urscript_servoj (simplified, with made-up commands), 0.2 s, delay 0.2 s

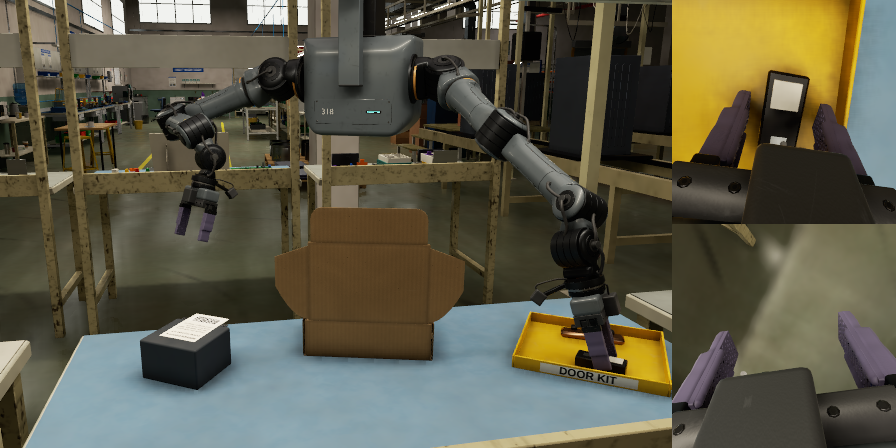R joints 24 67 -41 127 -83 -44 158, 376 -354 131, 32 -14 -94, -39 -92 0, 94. L joints 60 34 -47 6 -45 -33 114, 578 641 27, 12 32 -94, 97 -23 5, 59. Torso joints 507. Base. Camera 1676 500 513, -92 -32 -23, -33 95 0
right: servoj([0.4220, 1.1774, -0.7119, 2.2242, -1.4544, -0.7707, 2.7627])
right: rq_move(0)
left: servoj([1.0539, 0.6017, -0.8167, 0.1122, -0.7868, -0.5726, 1.9861])
left: rq_move(95)
set_torso([0.507])
set_base([0.000, 0.000, 0.0000])

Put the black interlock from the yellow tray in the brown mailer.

left: servoj([1.0443, 0.6007, -0.7862, 0.1133, -0.7666, -0.5887, 1.9595])
set_base([0.000, 0.000, 0.0002])
